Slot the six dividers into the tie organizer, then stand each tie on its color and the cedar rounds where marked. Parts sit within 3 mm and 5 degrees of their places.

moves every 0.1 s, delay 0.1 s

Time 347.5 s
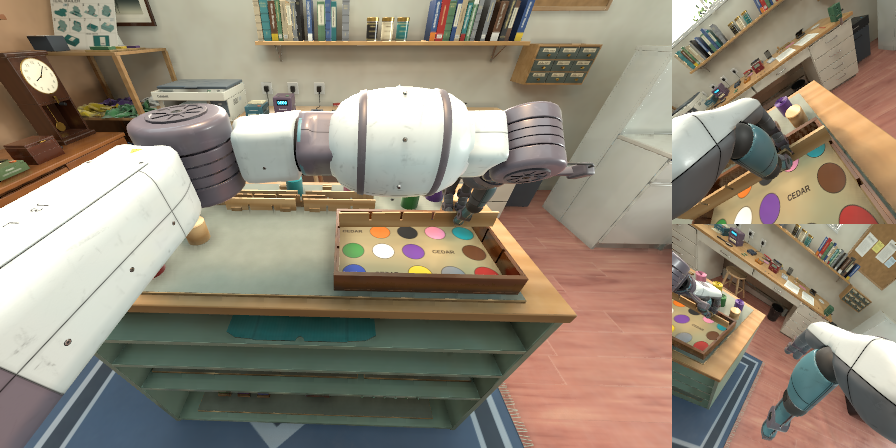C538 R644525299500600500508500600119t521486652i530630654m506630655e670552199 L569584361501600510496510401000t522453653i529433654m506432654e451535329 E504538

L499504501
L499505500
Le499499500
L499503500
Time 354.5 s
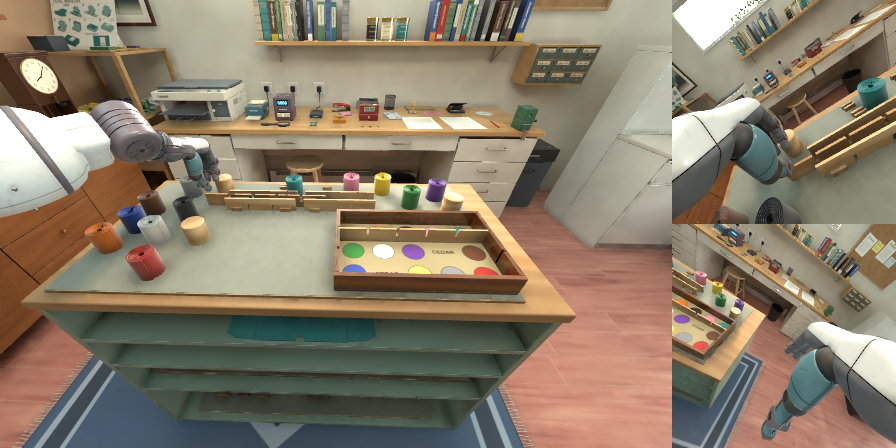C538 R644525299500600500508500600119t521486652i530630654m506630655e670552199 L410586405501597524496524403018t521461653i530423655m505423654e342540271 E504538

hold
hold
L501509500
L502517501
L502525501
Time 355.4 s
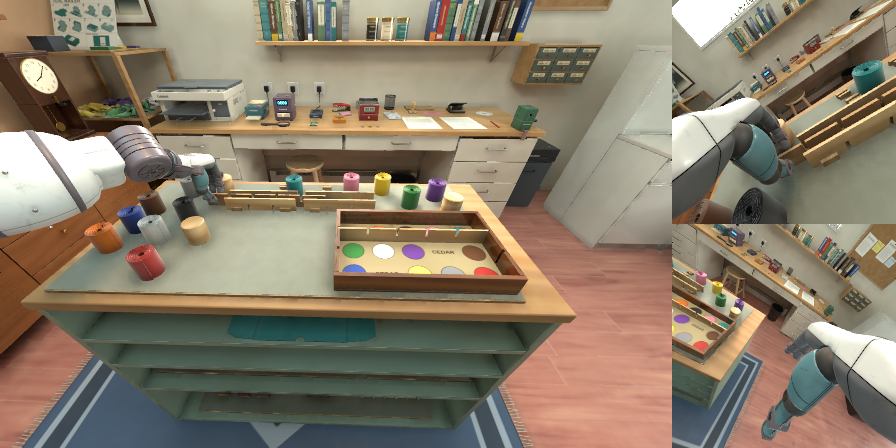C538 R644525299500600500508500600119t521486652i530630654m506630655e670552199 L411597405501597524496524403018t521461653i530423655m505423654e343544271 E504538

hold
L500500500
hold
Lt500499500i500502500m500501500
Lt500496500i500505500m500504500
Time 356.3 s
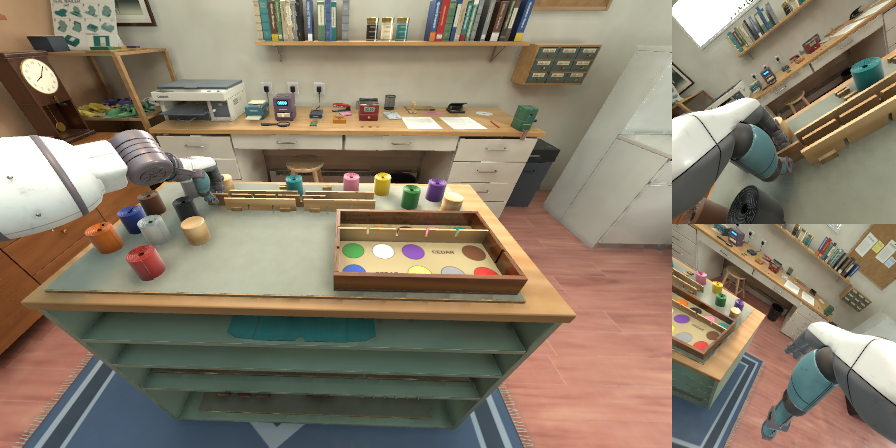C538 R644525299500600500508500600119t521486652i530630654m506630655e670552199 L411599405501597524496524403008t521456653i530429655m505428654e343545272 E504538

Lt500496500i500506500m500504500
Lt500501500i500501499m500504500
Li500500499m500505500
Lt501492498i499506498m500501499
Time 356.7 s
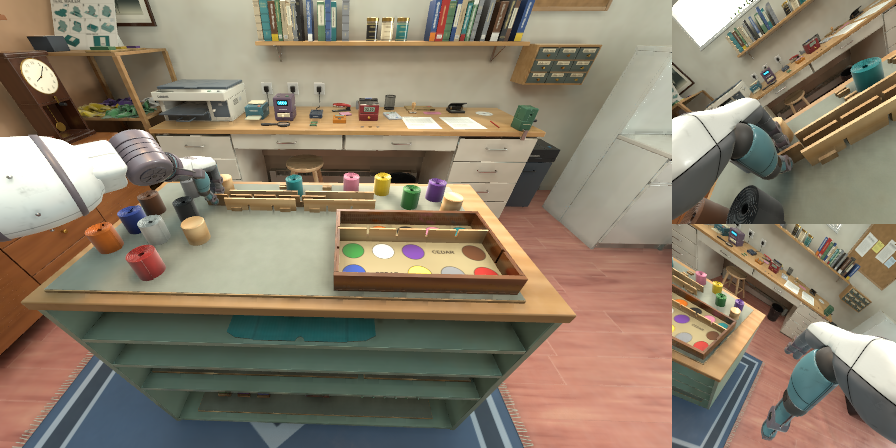C538 R644525299500600500508500600119t521486652i530630654m506630655e670552199 L411598405501597524496524403003t521456653i530432655m505432654e342545272 E504538

Lt502484495i499511497m501502498
Lt502478492i499514495m501504497
Lt502480493
hold
hold
Lt503481493i500510496
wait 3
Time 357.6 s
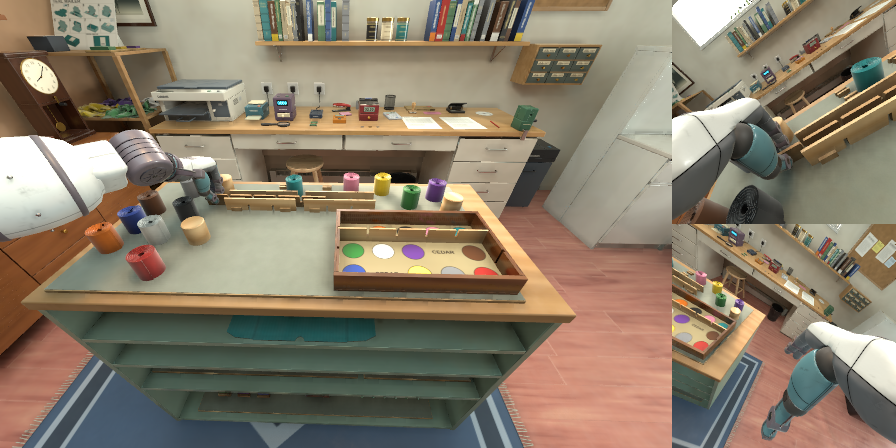C538 R644525299500600500508500600119t521486652i530630654m506630655e670552199 L411599405501597524496524403000t522453653i530433655m506432654e343545271 E504538

Lt502482494
Li499509497
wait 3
L500491500e500494500
L500481500e500490500
L502466499
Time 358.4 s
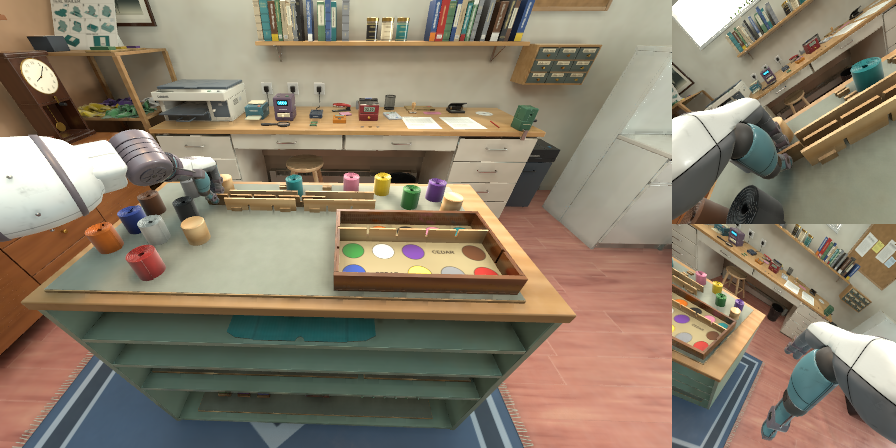C538 R644526299500600500508500600119t521486652i530630654m506630655e670552199 L411598405501597524496524403000t522452653i530433655m506432654e343545271 E504538

L506459496499500499500
L518456489498500499500
L531462481
L542473475498500500500e505489508
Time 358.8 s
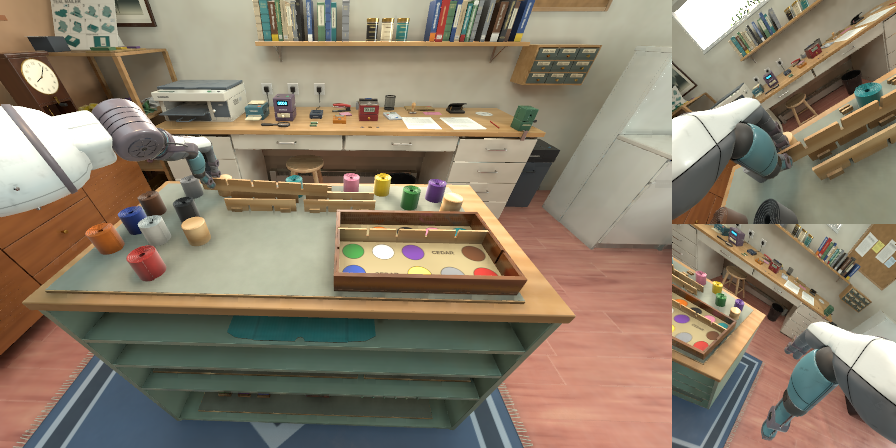C538 R644526300500600500508500600119t521486652i530630654m506630655e670553199 L414583403502597524496524403000t522452653i530432655m506432654e343540272 E504538

L547484472498500500500e506489509
L549493471497500499500e508493512
L549496470497500499500e510494514
L549501470e512497517
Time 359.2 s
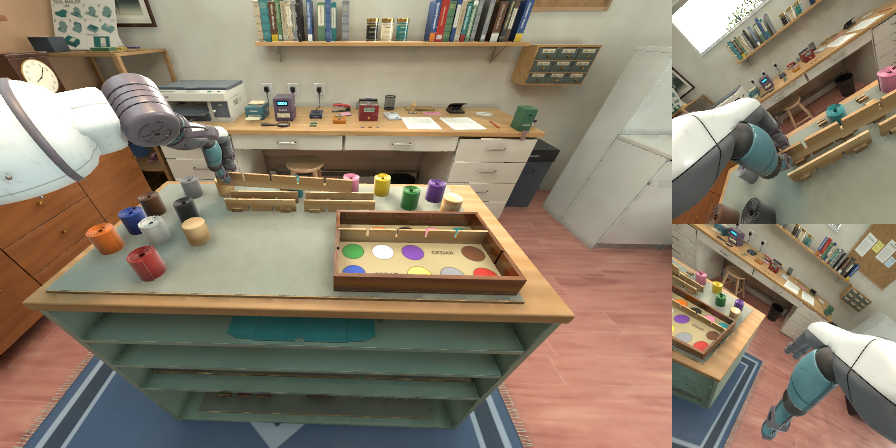C538 R644526300500600500508500600119t521486652i530630654m506630655e670553199 L432575392502598522496522402000t522452653i530432655m506432654e345537275 E504538

L550499470498501499500e512496517
L550501470497501499500e516498521
L549499470e518495522
L550499470497500500500e522495526
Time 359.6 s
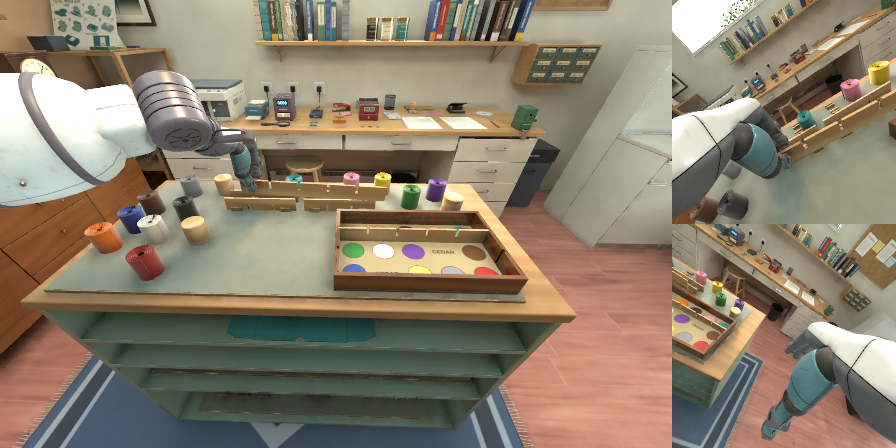C538 R644525299500600500508500600119t521486652i530630654m506630655e670552199 L451574379503598518496519402000t522452653i530432655m506432654e350535282 E504538

L550501470497500499500e523494526
L550500470497500499500
L549500470
L549500470498500500500e533495530
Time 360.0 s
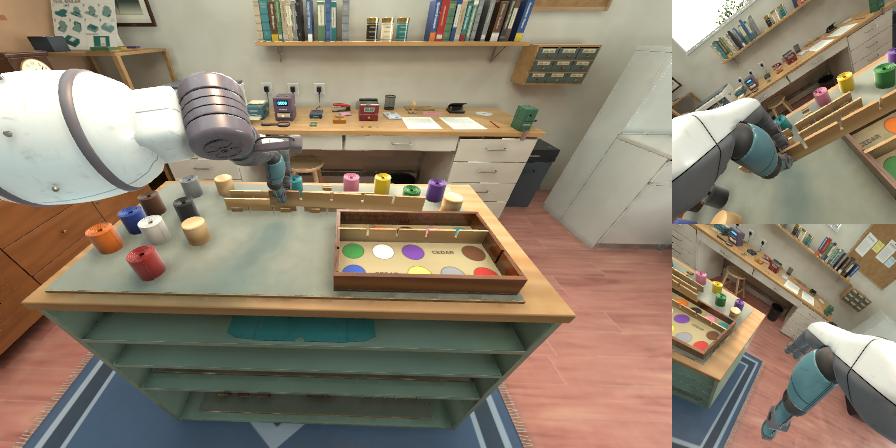C538 R644526299500600500508500600119t521486652i530630654m506630655e670552199 L472575367503599516496516401000t522452653i530432655m506432654e359533293 E504538

L550500470497501499500e534493529
L550501470e537494529
L549503470497500499500e539496529
L543506474e539497526
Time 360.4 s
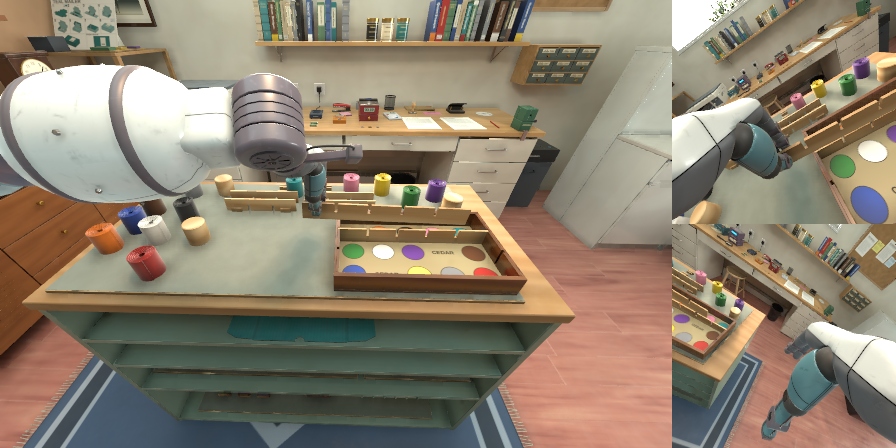C538 R644526300500600500508500600119t521486652i530630654m506630655e670552199 L491575355504599513496513401000t522452653i530432655m506432654e373531305 E504538

L536508478498500500500e533498521
L524511485
L513511491
L505508497
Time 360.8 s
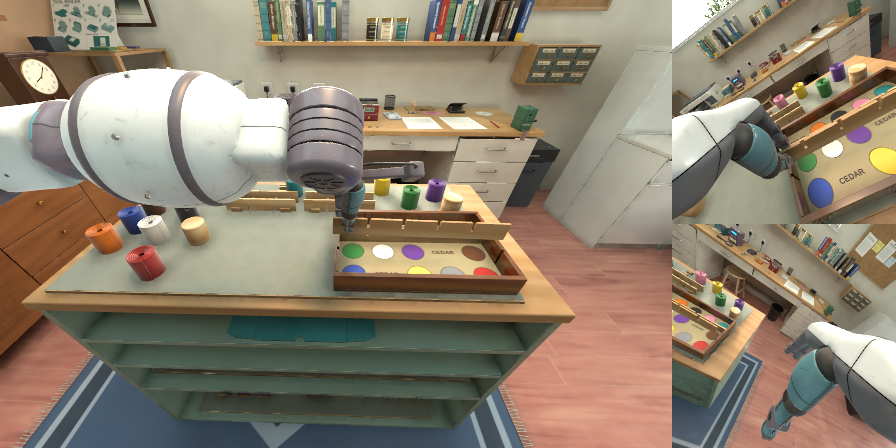C538 R644526299500600500508500600119t521486652i530630654m506630655e670552199 L506578345504599511496511401000t522452653i530432655m506432654e386530313 E504538

hold
hold
hold
hold
L499506501501501498500
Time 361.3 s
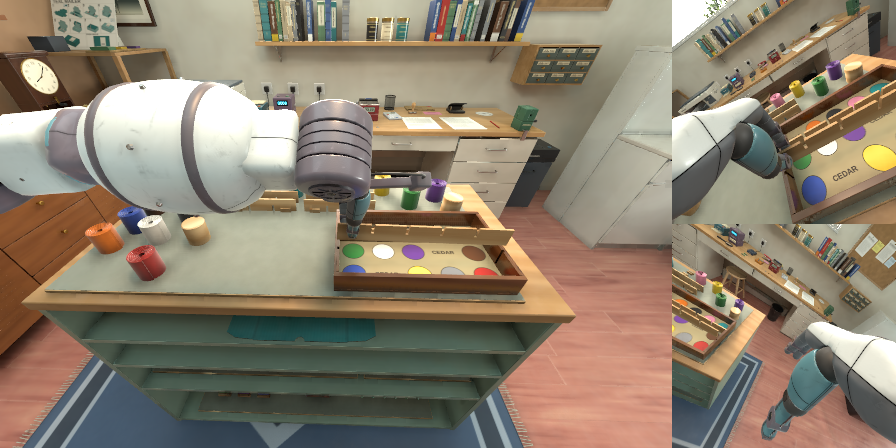C538 R644526299500600500508500600119t521486652i530630654m506630655e670552199 L508580345504599511496511401000t522452653i530432655m506432654e388531314 E504538

L499511502502502497500
L499513502
L500510501
L501506500
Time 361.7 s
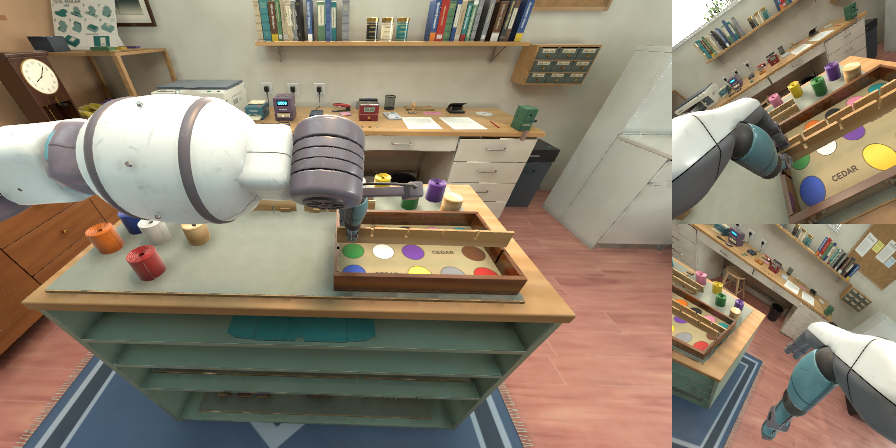C538 R644526299500600500508500600119t521486652i530630654m506630655e670553199 L507583345507599512495512401000t522452653i530432655m506432654e386535313 E504538

hold
hold
hold
hold
L499500500
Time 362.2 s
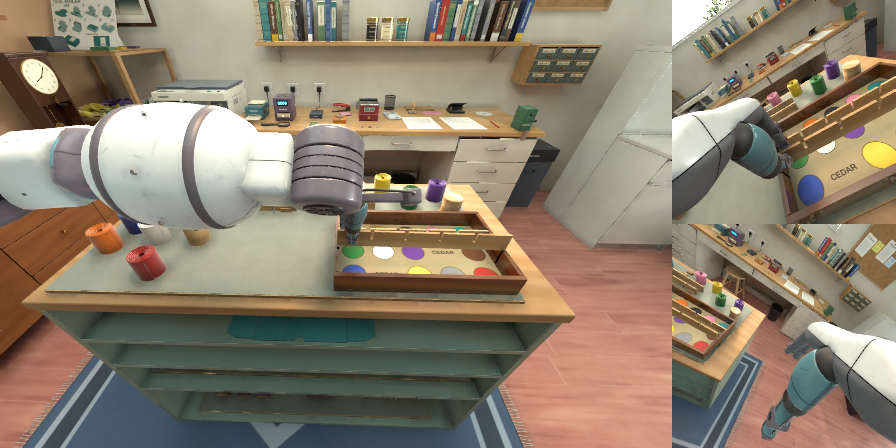C538 R644526299500600500508500600119t521486652i530630654m506630655e670552199 L508585345507599512495513401000t522452653i530432655m506432654e386536314 E504538

L499501499
L499503499
L500504500
L501504500
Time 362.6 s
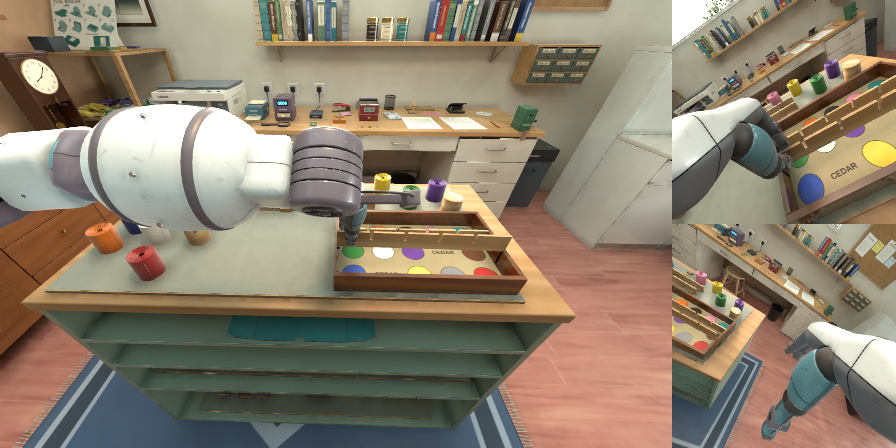C538 R644526299500600500508500600119t521486652i530630654m506630655e670552199 L507586345507599512495513401000t522452653i530432655m506432654e386536313 E504538

L502502500
L502503499
L501504500
L500506500e500501500
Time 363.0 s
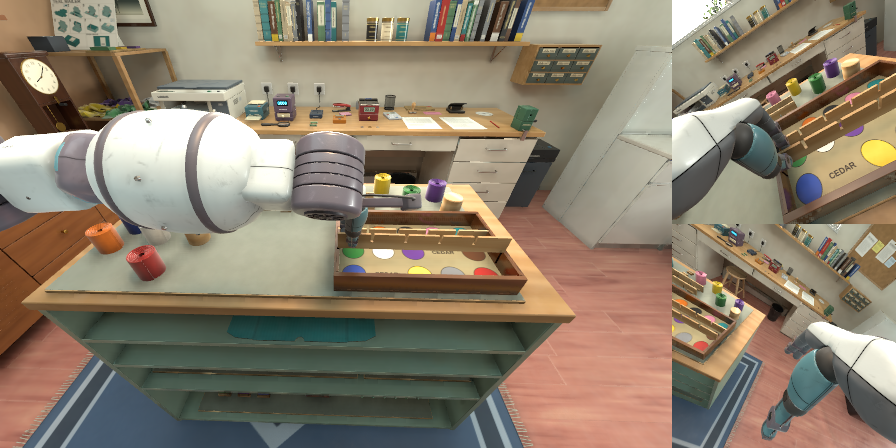C538 R644526299500600500508500600119t521486652i530630654m506630655e670552199 L508587345507599512495512401000t522452653i530432655m506432654e386537314 E504538

L499506500e497499499
L499505500e497501499
L499506500501500499500
L500506500
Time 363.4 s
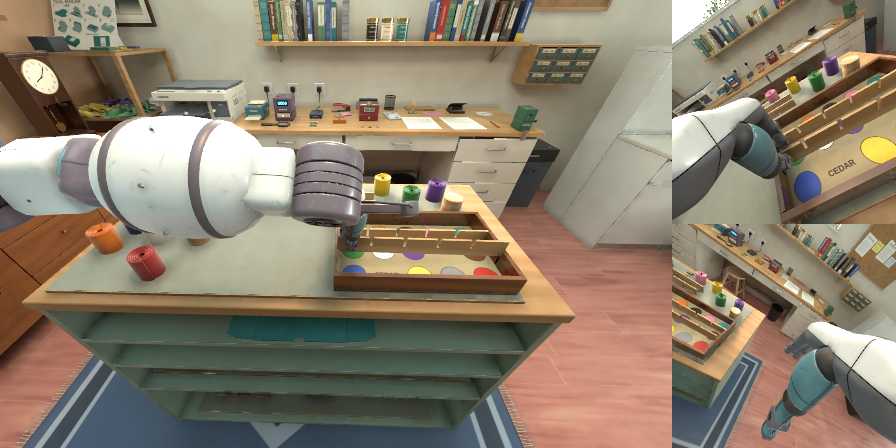C538 R644526299500600500508500600119t521486652i530630654m506630655e670553199 L508589345507599512495513401000t522452653i530432655m506432654e386537314 E504538

L500506500500500499500
L500506500
L500507500
L500507500
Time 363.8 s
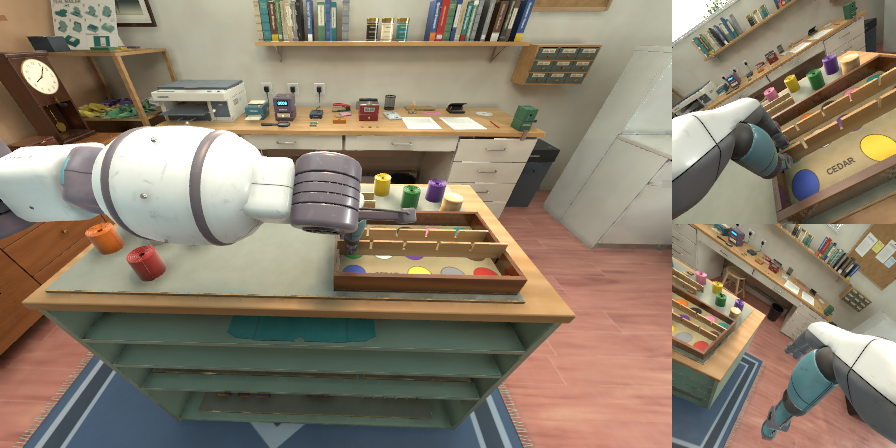C538 R644526299500600500508500600119t521486652i530630654m506630655e670553199 L508592345508599513495513401000t522452653i530432655m506432654e385539313 E504538

L500506500
L500506500
L500506500
L500506500
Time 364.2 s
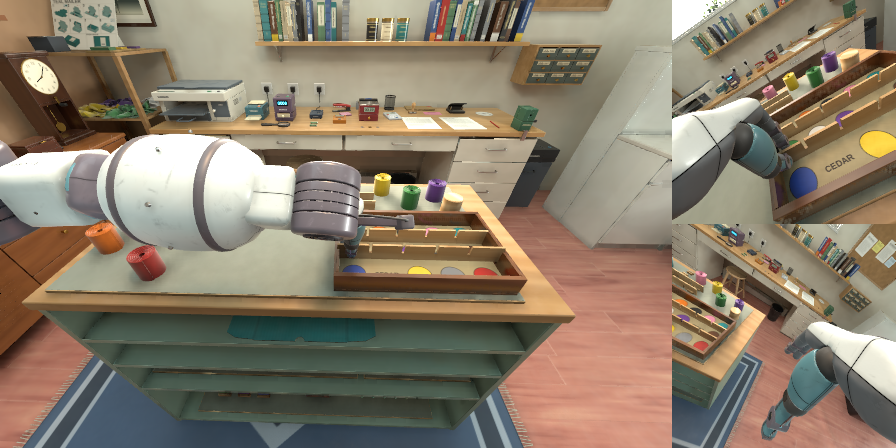C538 R644526299500600500508500600119t521486652i530630654m506630655e670553199 L508594345508599512495513401000t522452653i530432655m506432654e385541313 E504538

L500506500
L500506500
L500506500e500500500
L500504500
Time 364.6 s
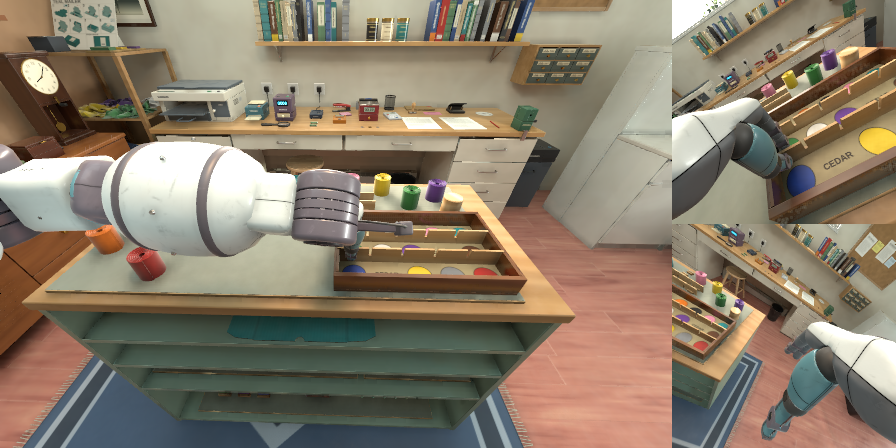C538 R644526299500600500508500600119t521486652i530630654m506630655e670553199 L508597345508599513495513401000t522452653i530432655m506432654e385543313 E504538

L500502500
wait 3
Lt502488496i500507497m500504498
Lt501497499i500502499m500501499
Lt500501500i500499500m500499500
hold
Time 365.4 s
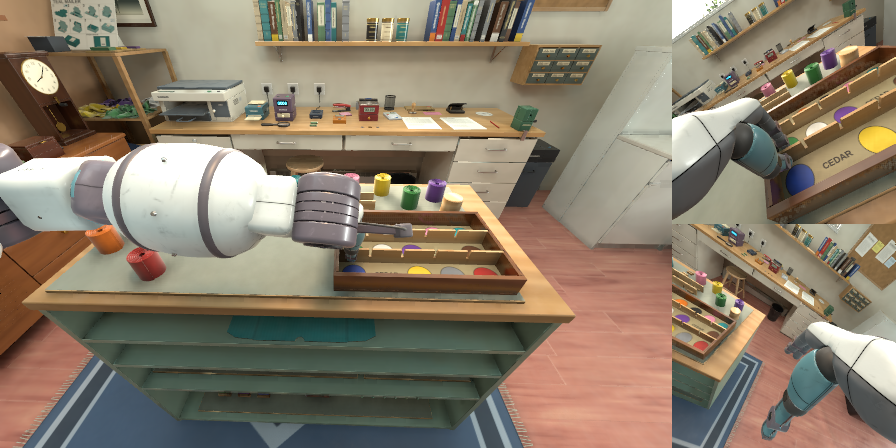C538 R644526299500600500508500600119t521486652i530630654m506630655e670553199 L508597345508599513495513401001t522453653i530431655m506431654e385543313 E504538

Lt500501500i500499500m500499500
Lm500499500
L500499500t500503500i500497500m500496500
L500497500t500508500i500492499m500492500
L500491500t500507500
L500484501t500503500i500496499
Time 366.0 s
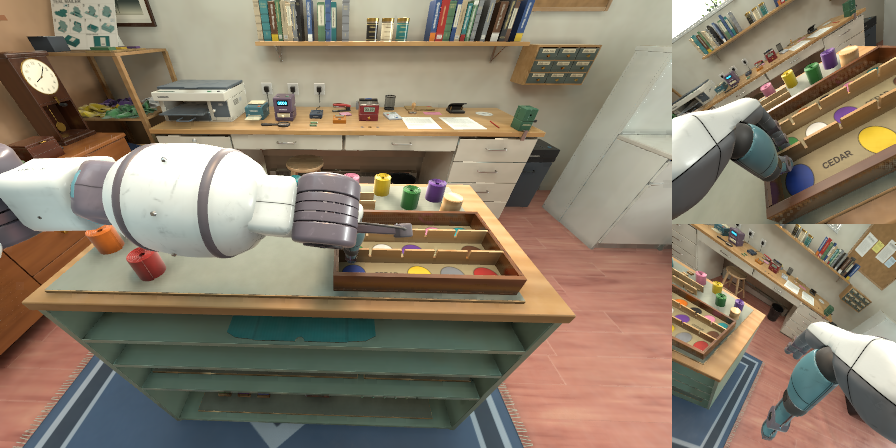C538 R644526299500600500508500600119t521486652i530630654m506630655e670553199 L508597345508599513495513401010t522457653i530427655m506426654e385542313 E504538

L499473504i500499500m500500501e498484499
L499465510e499478499
L498466525499500501500e499479499
L497474540e502487500
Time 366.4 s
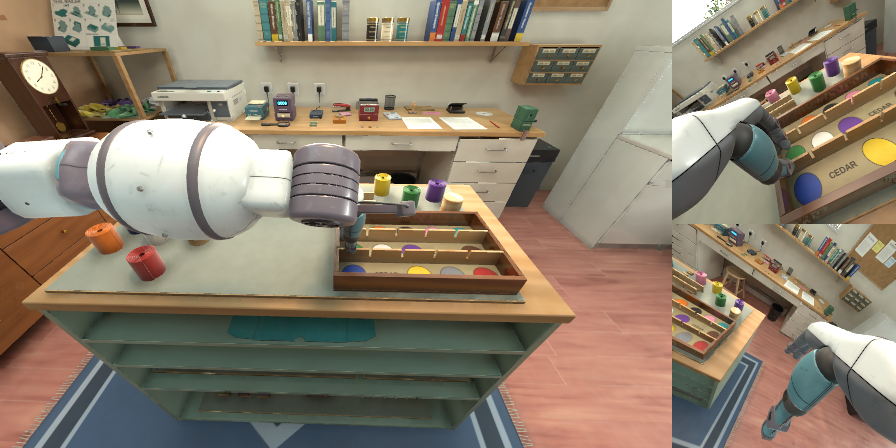C538 R644526299500600500508500600119t521486652i530630654m506630655e670552199 L507587347508599513495513401017t522461653i530423654m506423655e385537313 E504538

L495484551499499502500e502491501
L494493554499499502500e506496503
L494498555e508500504
L495500555499499501500e509501505
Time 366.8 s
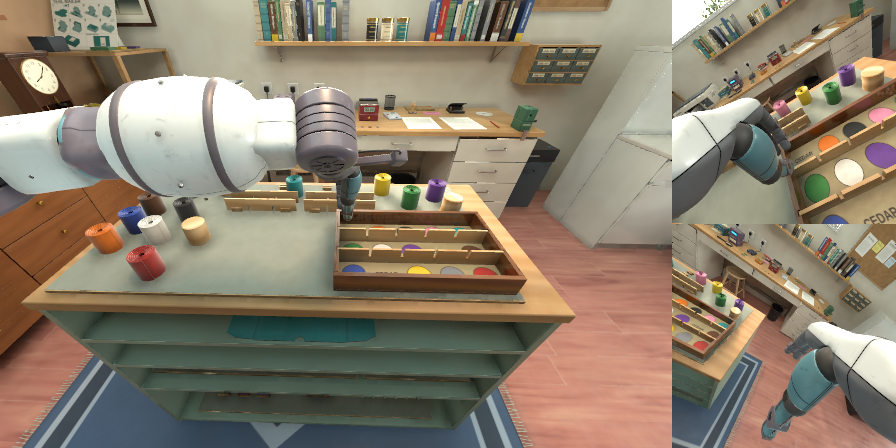C538 R644526299500600500508500600119t521486652i530630654m506630655e670552199 L506580365505599511495511401017t522460653i530423654m506423655e387532314 E504538

L495501555e511502506
L495501555500499501500e513502507
L494503554500499502500e516501508
L495504552500499502500e517501508
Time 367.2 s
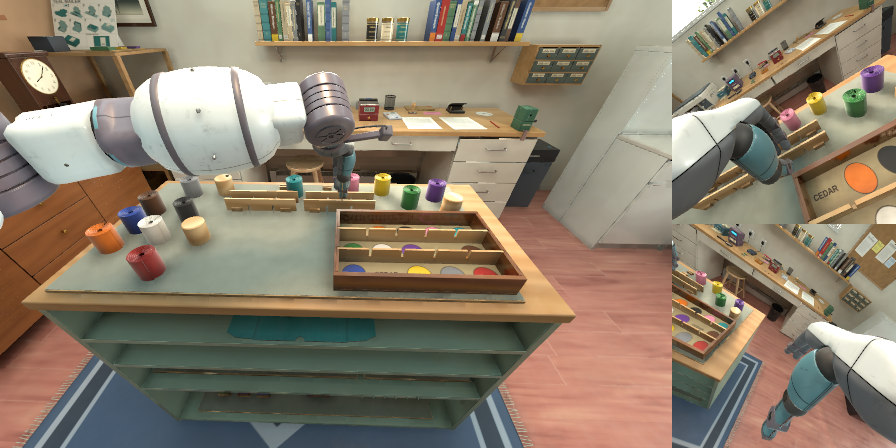C538 R644526299500600500508500600119t521486652i530630654m506630655e670552199 L504580387503600508496509400017t522460653i530423654m506423655e391533316 E504538

L496508545e517503508
L496512536500500501500
L498514522
L499514510
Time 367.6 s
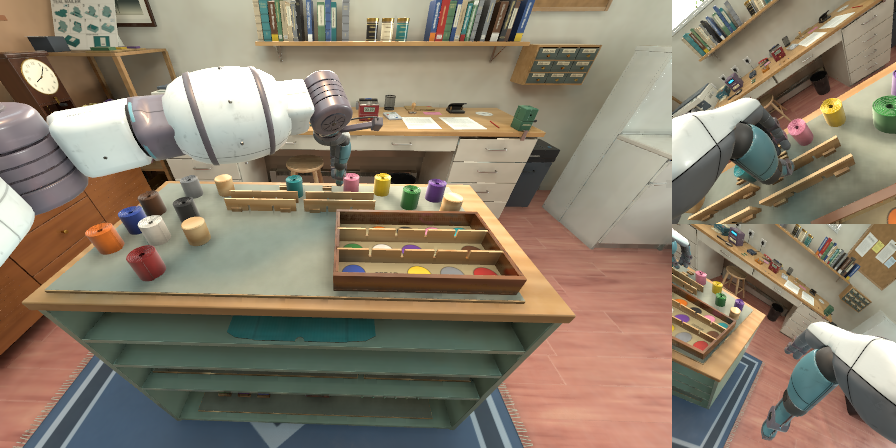C538 R644526299500600500508500600119t521486652i530630654m506630655e670553199 L502582406501600507496507400017t522460653i530423654m506423655e398534319 E504538

L500509502
hold
hold
hold
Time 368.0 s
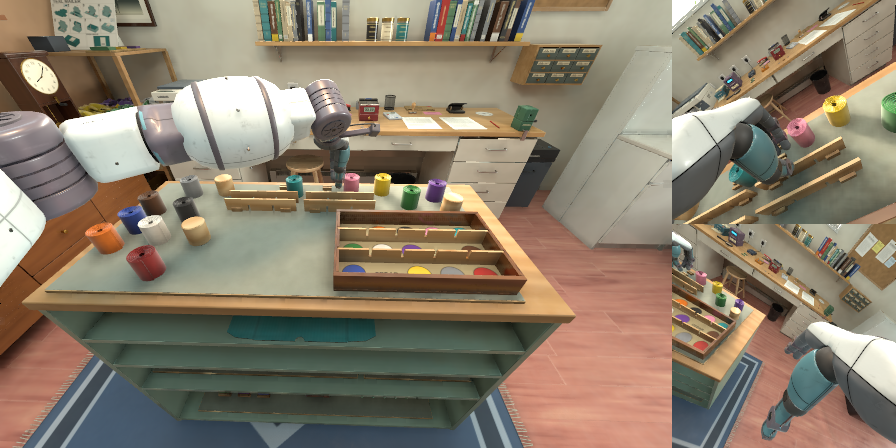C538 R644526299500600500508500600119t521486652i530630654m506630655e670553199 L502586408501600507496507400017t522460653i530423654m506423655e399536320 E504538

L500501500
hold
hold
hold
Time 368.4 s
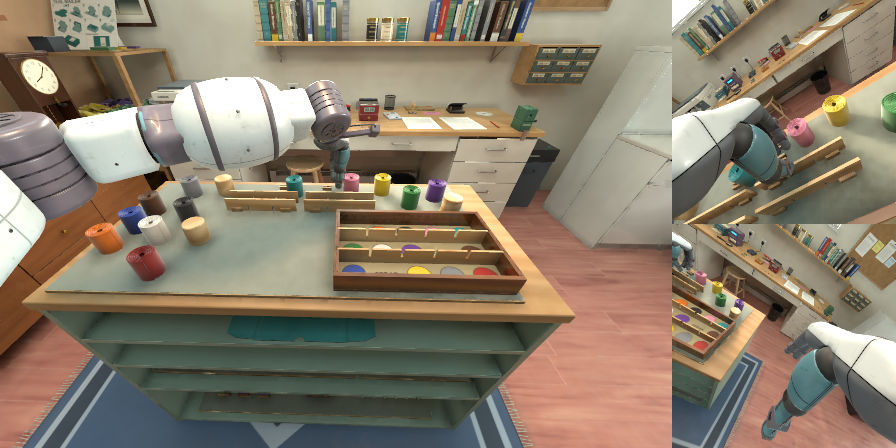C538 R644526299500600500508500600119t521486652i530630654m506630655e670553199 L502586408501600508496508400017t522460653i530423654m506423655e399536320 E504538

L500508501500499501500
L500517502
L501525501
L500525501e501510501
L500521500
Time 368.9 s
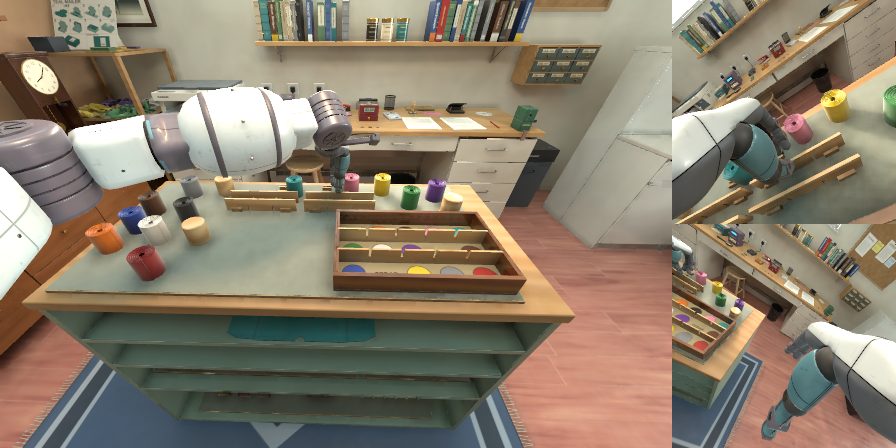C538 R644526299500600500508500600119t521486652i530630654m506630655e670553199 L502592409500600507497507400017t522460653i530423654m506423655e400539320 E504538

L500515500500500500500
L500507499
hold
hold
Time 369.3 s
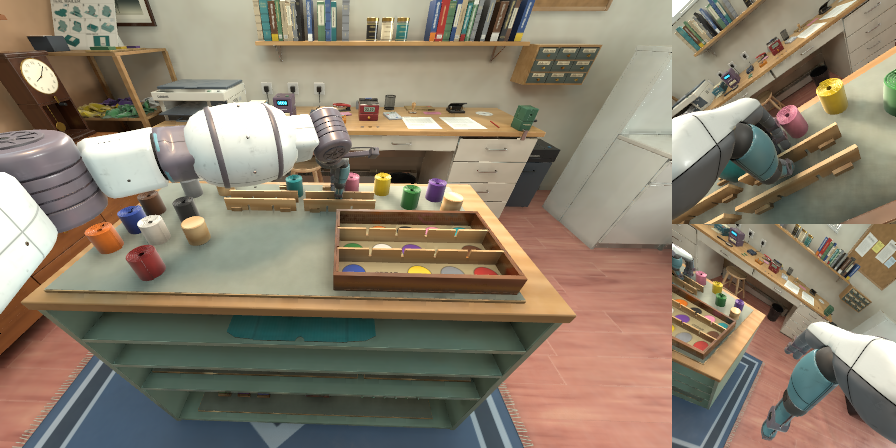C538 R644525299500600500508500600119t521486652i530630654m506630655e670552199 L502598408500600507497507400017t522460653i530423654m506423655e400541320 E504538

hold
Lt500499500i500501500m500502499
Lt500496500i500505500m500506499
Lm500505500
Lt500496500i500505500m500504500
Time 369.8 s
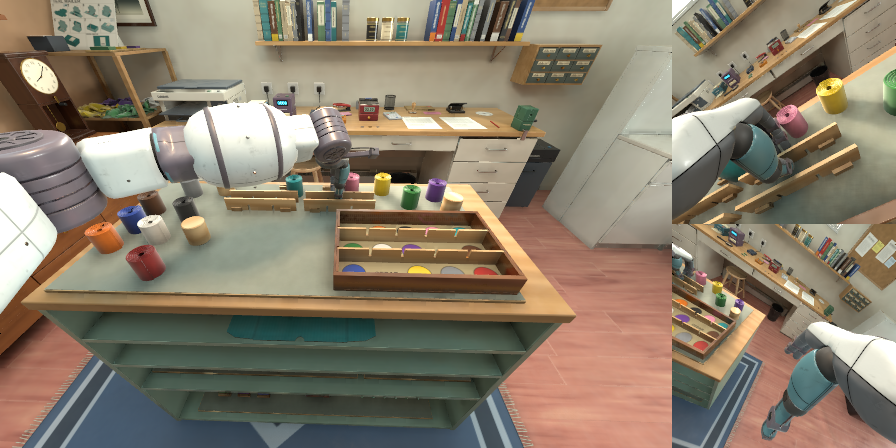C538 R644526299500600500508500600119t521486652i530630654m506630655e670552199 L502598408500600507497507400012t522458653i530426655m506427654e400541320 E504538

Lt499497500i500505500m500504500
Lt499497500i500505500m500505500
Lt500496500i500505500m500505500
Lt501500500i500501500m500500499
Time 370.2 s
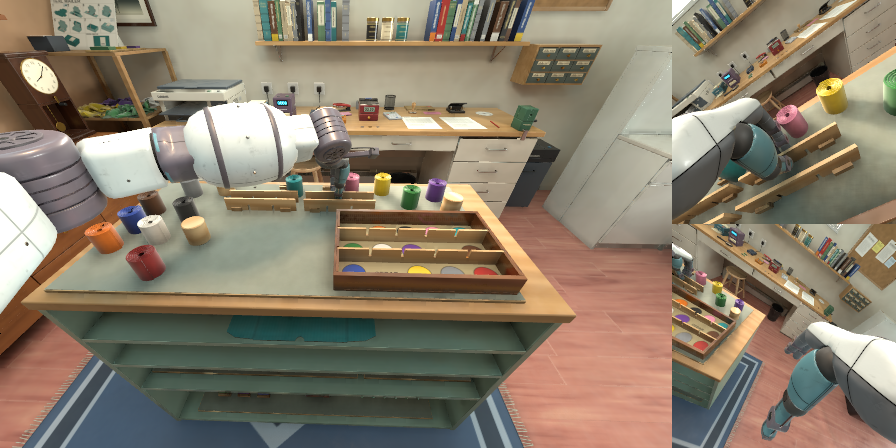C538 R644526299500600500508500600119t521486652i530630654m506630655e670552199 L502598408500600507497507400003t521455653i530431655m506432655e400541320 E504538

Lt501496499i500502499m500500499
L500501500t501492497i500504498m500502499
L500499500t501490497i500506498m500503499
L500492500
